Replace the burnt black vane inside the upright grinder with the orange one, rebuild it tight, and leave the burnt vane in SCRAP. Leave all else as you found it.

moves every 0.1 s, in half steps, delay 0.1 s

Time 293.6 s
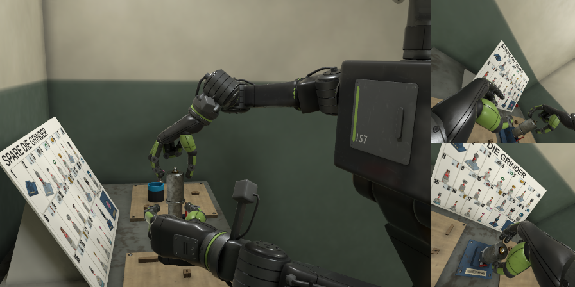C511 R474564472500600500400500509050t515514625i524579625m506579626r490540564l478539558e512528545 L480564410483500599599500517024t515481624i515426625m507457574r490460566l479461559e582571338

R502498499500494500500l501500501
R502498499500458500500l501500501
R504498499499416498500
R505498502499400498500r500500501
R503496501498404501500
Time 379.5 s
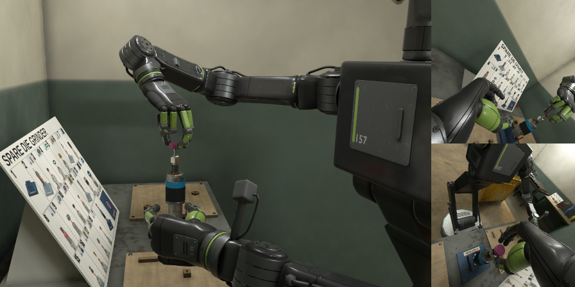C511 R475546472500600499576499435030t515524624i523569626m507570625r490540566l479539559e504521534 L480564410483500599599500517024t515481624i515426625m507457574r490460566l479461559e582570337

Rt500504500i500494500m500496500
Rt500504500i500494500m500496500
Rt500499500i500499500m500496501
Rm500496500
Ri500500499m500495500
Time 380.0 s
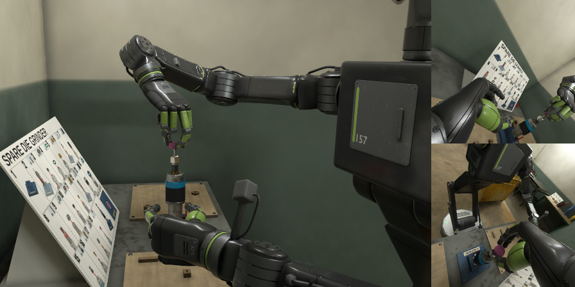C511 R475546472500600499576499435023t515526625i524564626m507564626r490540566l479539559e504520535 L480564410483500599599500517024t515481624i515426625m507457574r490460566l479461559e582570337

R502500499t500506499i500496499m500498499
R502502499501508502500t501514497i499493498m500496498r500500498l500500498
R504502499503546501500t502520495i499490498m499494497r500500497
R504502500503588501500t502517495l501500497
R503502503500608500500t502518495i499490497m499492497r500500497e561494581
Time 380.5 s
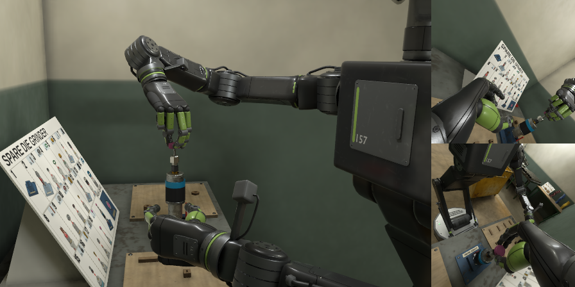C511 R475546472500600501558501419019t515528624i524562626m506562625r490540564l479539558e506521538 L480564410483500599599500517024t515481624i515426625m507457574r490460566l479461559e582570337

R503502503498610501500t502520494i498489496m500491496r500500497l501500498
R502502499501606502500t503520494l500500498
R501502497500602500500t505520494r500500497l500500498
R501502497500600500500l500500498
R502504499501598502500
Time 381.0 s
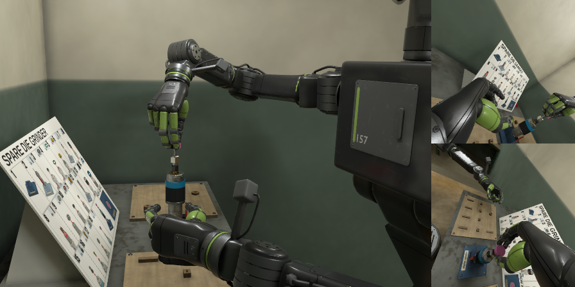C511 R475546472501600500463500407018t513528624i525561625m506562625r490540560l479540554e520519555 L480564410483500599599500517024t515481624i515426625m507457574r490460566l479461559e582571337

R504504500501596502500r500501498l500501498
R504504500500596500500
R504504499502598499500e464490469
R501506497503604501500t505520494r500501499l500501499
R501504497503596501500t503513497i498493498m500495498
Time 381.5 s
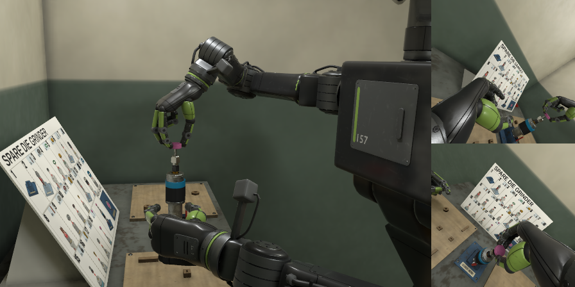C511 R475546472501600499404500473018t514528624i525561625m506562625r490541558l478541552e519517553 L480564410483500599599500517024t515481624i515426625m507457574r490460566l479461559e582571337

R504504499503556501500t501503500i500498500m500499500r500500501l500499500
Rt500499500i500502500m500502500r500499501l500499501
Rt500497500i500504500m500503500
Rt501494500i500509500m500507500r500500501
Rt501491499i499511499m500510500r500500503l501499504
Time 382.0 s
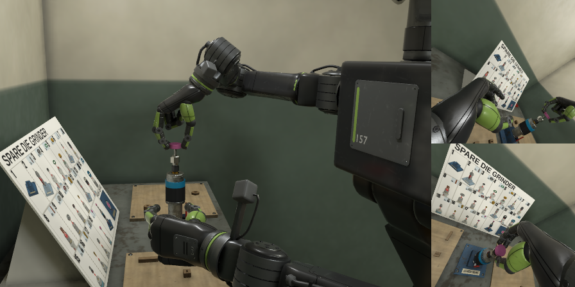C511 R475547472500600500400500508024t513525624i525565626m506565625r490540558l478540552e511516545 L480564410483500599599500517024t515481624i515426625m507457574r490460566l479461559e582571337

Rt501495500i499507500r500500504
Rt501499500m500504500r500499503l500500502
R502496499500490500500r500499503l500500502
R502496499500454500500r500500502l501499502
R503496501499424498500r500500502l501499503
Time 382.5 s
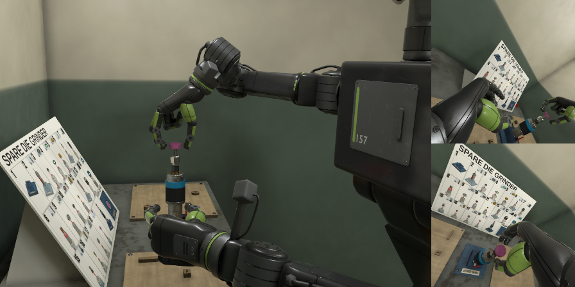C511 R475547472500600500400500500039t515520624i524573626m506574625r490539563l478539557e511516545 L480564410483500599599500517024t515481624i515426625m507457574r490460566l479461559e582570337

R503494503497412499500r500500502e552502548
R503492501498410501500
R502492499498410501500r500501501l500501501
R501492497496420501500
R501494497496456501500
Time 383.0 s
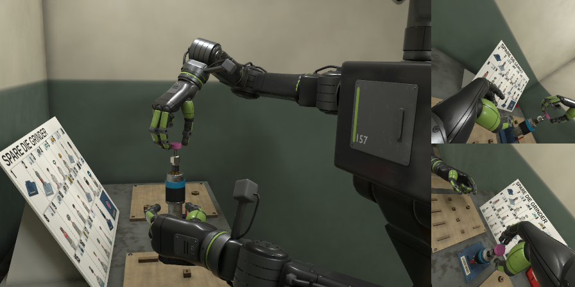C511 R475546472500600501432501427038t515520624i524573626m506574625r490540566l479539559e522517556 L480564410483500599599500517024t515481624i515426625m507457574r490460566l479461559e582571337

R502496499498488501500
R504498500500498500500
hold
hold
hold
hold
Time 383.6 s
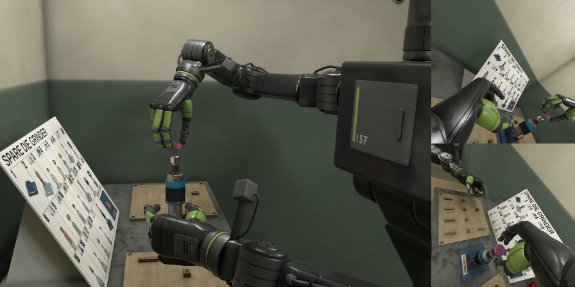C511 R475546472500600500442499419038t515520624i524573626m506574625r490540566l479539560e523518557 L480564410483500599599500517024t515481624i515426625m507457574r490460566l479461559e582571337

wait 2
R504480500
R504462499
R504456499
R504460499
R501474497
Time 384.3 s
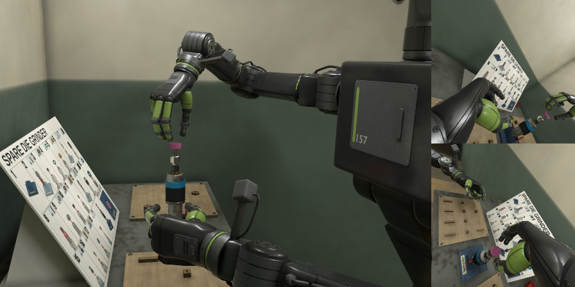C511 R475540472500600500442499419038t515520624i524573626m506574625r490540566l479539560e522517556 L480564410483500599599500517024t515481624i515426625m507457574r490460566l479461559e582571337

hold
hold
hold
R504498500t505502500i500504500
Rt529516498i502522499m500511502r500499507l500500501
Rt548537485i503547489m500534503r498507532l499500516
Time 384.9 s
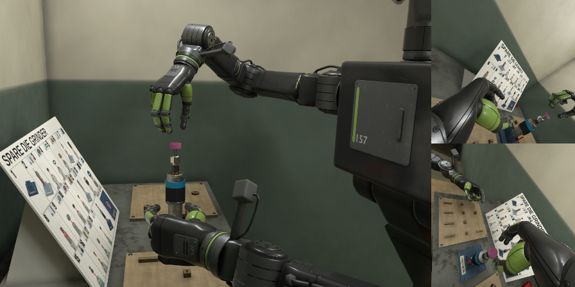C511 R475537472500600500442499419039t518521625i524576626m506574625r490540566l479539560e521516555 L480564410483500599599500517024t515481624i515426625m507457574r490460566l479461559e582571337

Rt546555468i502555479m499564488r493547553l493521540
Rt519562457i501545474m498562477r491592532l482564536
Rt491551462m498536481r493590500l480579509
Rt484529479i500509490m499512490r499553481l488555489
Rt491509494i499499501m499501499l498519488
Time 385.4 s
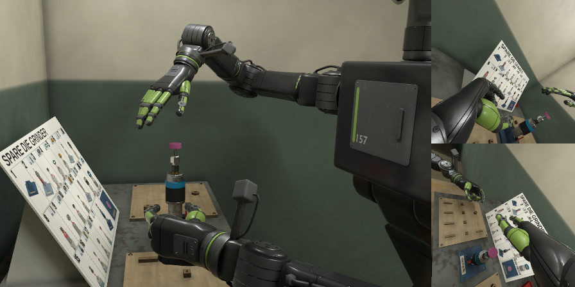C511 R475537472500600500442500419031t564599577i527642599m505647608r481632609l460609598e521516555 L480564410483500599599500517024t515481624i515426625m507457574r490460566l479461559e582571337

Rt498493506i493477519m499479513r502494504l501502498
Rt495478513i490444530m499432515r503454517l502481510
Rt485465512i493420522m501405482r506413497l511440507
Rt472457502i498430506m503425454r506417459l516427479
Rt471462494i501460497m502467455r504453449l513448461
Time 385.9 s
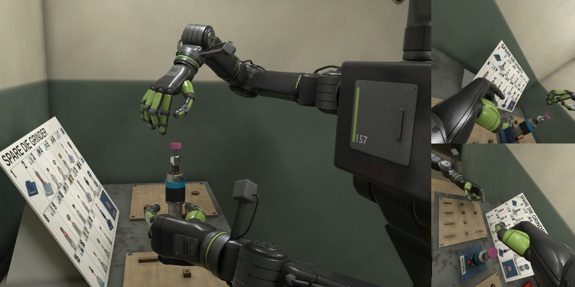C511 R475537472500600500442500419000t547576588i516574629m505560609r487567613l468573603e521516555 L480564410483500599599500517024t515481624i515426625m507457574r490460566l479461559e582571337

Rt481478494i501485496r502489467l508482466
Rt490488498i500495498m500499494r501499490l503498486
Rt496498498i500496499m500500498r500500496l501500494
R502496499t497499498i499500500l500500496 L504498511500498500500t500495500i500505500
R501492497t499500498i500502501l500500497 L506496536500492500500
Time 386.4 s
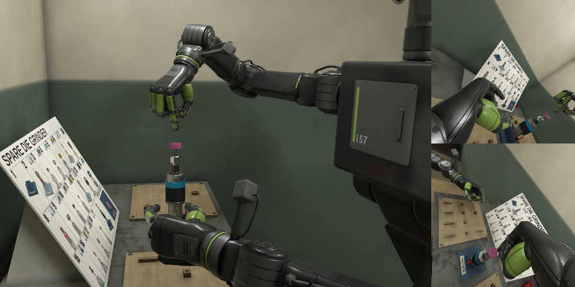C511 R475537473500600500442500419000t522544583i517547624m506544575r490540567l478539562e521516555 L480564410483500599599500517024t515481624i515426625m507457574r490460566l479461559e582571337

R499488498t499500498i500501500 L508494553497488499500t500499500i500502500
R500490500 L510494558500488500500t501487497i502513497m500500499r500500499l500500499
R500506500 L513494564500486500500t500499500i500502500m499500500r500499500l500500501e435422483
R502524499i500499500 L512496573499484498500t501488497i502513497m500500499r500499499l500500499
R504526500i500498500 L510498580497480499500t499505501i499494501m500500501r500500501l500500501
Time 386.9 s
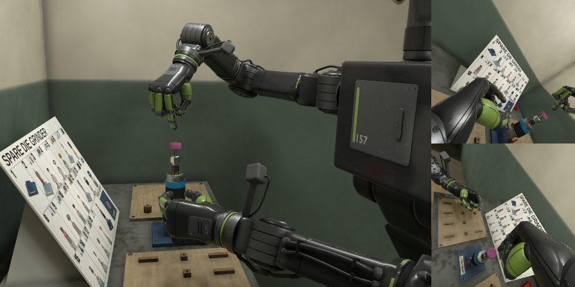C511 R474537472500600500442500419000t521544580i517548624m506544574r490541566l477538560e521516555 L482563426472500596596500528010t516472623i516435625m506457573r490460566l479461559e572557333

R504512500i500499500 L512496590496480500500
L513494596496478500500
Ri500501500 L510494595497478499500t500503501e442528586
L502496585497484499500e456534584
L488498567500492500500e465520570
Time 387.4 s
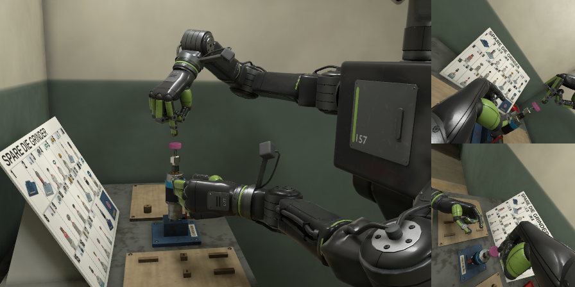C511 R474540473500600500442499419000t521544580i518546624m506544574r490541566l477538560e522517556 L483562452454503589589500546017t515476624i515431625m506457574r490460566l478461560e553555348

Ri500502501 L481498555
Ri500502501 L475498551
L481498538
L494498517
hold
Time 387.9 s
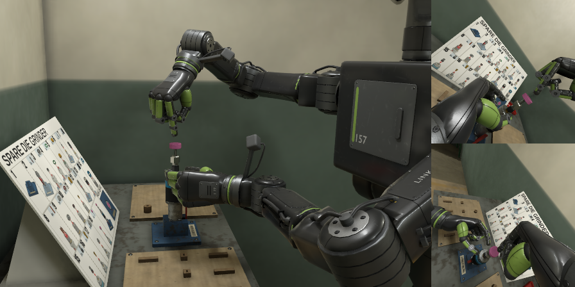C511 R474540473500600500442500419000t521544580i518547624m506544574r490541566l477538560e521517555 L478563466452503588588500548017t515476625i515431625m506457574r490460566l478461560e546558364

hold
hold
hold
R502504499 L504496509500476500500t500498500
R502512499 L507494519500454500500t501489498i501508499m500500499r500500499l500500499
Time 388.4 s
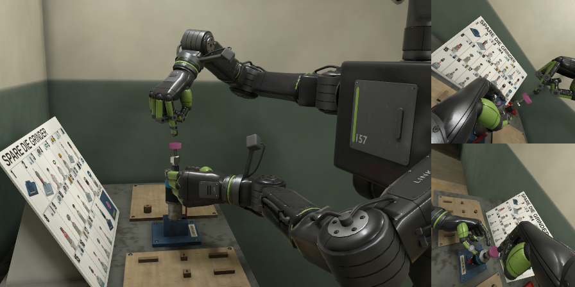C511 R474540472500600500442499419000t521544580i518547624m506544574r490540566l477538560e521517556 L478563465450503587587500550017t515476625i515431625m506457574r490460566l478461560e546558364

R504514500 L508494525500450500500t500498500i500502500m500499500r500500499l501500500e508552600
R504512500 L503494523501456502500t501488497i501511497m500500499r500500498l501500499e520556600
R504506499 L497496519500474500500t499504501i499498501m500500501r500500501l500501500e520540572
L492496512r500500501e511518539
Ll500500501e505506517
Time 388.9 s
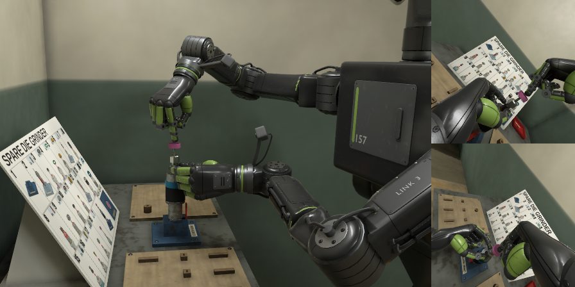C511 R475543473500600499442499419000t521544580i518547624m506544574r490541566l477538560e522518556 L477562471424504565565500576007t515469624i515436625m507457574r490460566l479461559e548570386

L499498498t500503500i500498500
L502498499
hold
hold
hold
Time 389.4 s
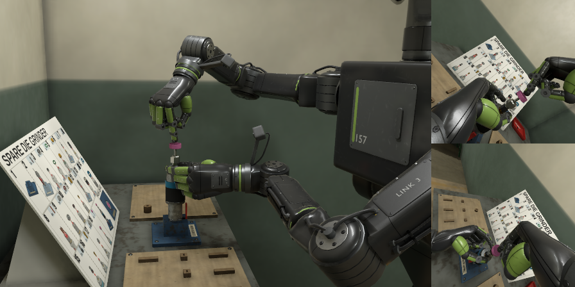C511 R474543473500600500442500419000t521544580i518547624m506544574r490541566l477538560e522518556 L476562471424504564565500576014t515474624i515433625m507457575r490460566l479461560e549571388

Lt500495500i500505500
hold
Lt500495500i500505500
Lt500496500i500505500
Lt500496500i500505500
Lt500496500i501505500
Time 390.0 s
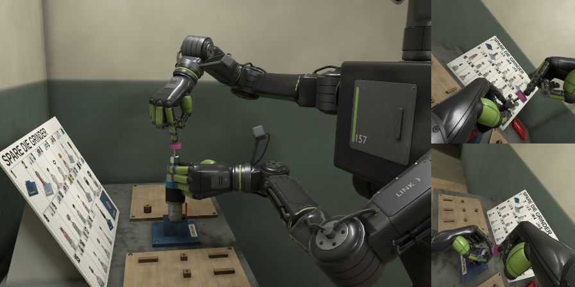C511 R474543473500600500442500419000t521544580i518547624m506544574r490541566l477538560e522518556 L476562471424504565565500576005t515468624i515439626m507457575r490460566l479461560e549571388

Lt501492498i502509497m500500499r500500499l500500499
Lt503473488i505527487m500500497r500500497l500500498
Lt506457475i509540473l501500497
Lt507454470i510543468m500500497r500500497
L504496500t507454471i510544468m500500497r500500497l501499497
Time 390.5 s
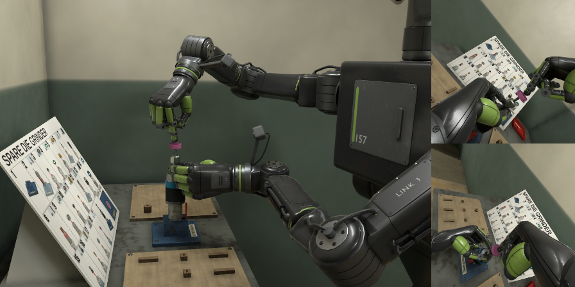C511 R474543473500600500442500419000t521544580i518547624m506544574r490540566l477538560e522518556 L476562471424504565565500576001t515465624i516442625m507457572r490460564l479461558e549571388

L506498504m500500497r500500497
L506498504t507459474i512548466m500500497r500500497l500500498
L504498500t507462476i512550465m500500497r500500497l500500498
hold
Lt506463477m500500497r500499497l500499498
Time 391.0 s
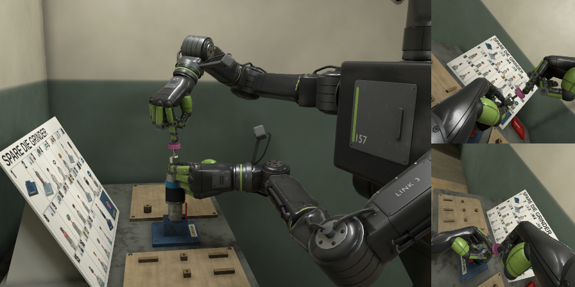C511 R474543473500600500442499419000t521544580i518547624m506544574r490541566l477538560e522518556 L476562472424504565565500576000t515460622i515437625m507456568r490460560l479460554e549571389

hold
R504500499 Lm500500497l500499498
R504506499 Li512551464m500499498r499499499
R504510499
R504514499i499502500
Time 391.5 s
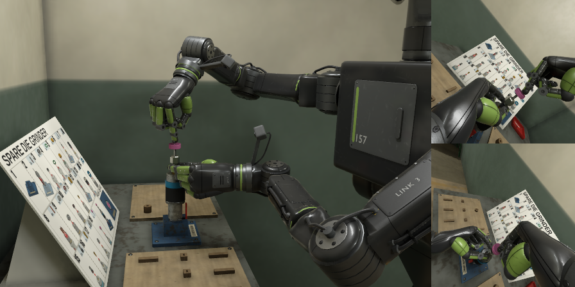C511 R475544473500600499442499419000t521544580i518547624m506544574r490540566l477538560e522518556 L477562472424504565565500576000t515460622i515437625m507456564r490459557l478459551e549571389

R504520499i499503501 Lm500499499r500498499l500499500
R503524501i499503501
R503530503i499503501
R503534503i499506502
R503534503i498507503
